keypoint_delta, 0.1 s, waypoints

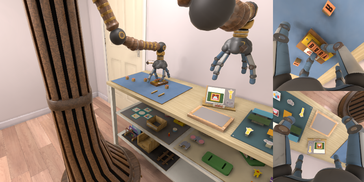R 478 254 763, 0 100 0, -43 0 91, 195, tips 0 -110 179, 109 0 179, 0 109 179, -109 0 179. L 201 489 1328, -1 100 0, -54 0 84, 27, tips 0 25 179, 122 0 174, 1 -22 179, -122 0 174. Base. Camera 539, 0 42 91, 100 1 0

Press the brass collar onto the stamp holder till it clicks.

R500500500500501501500501501t500500500m500500500 L501500501508500486491500512t500495498i499500501m499508496r500500500 B500500500
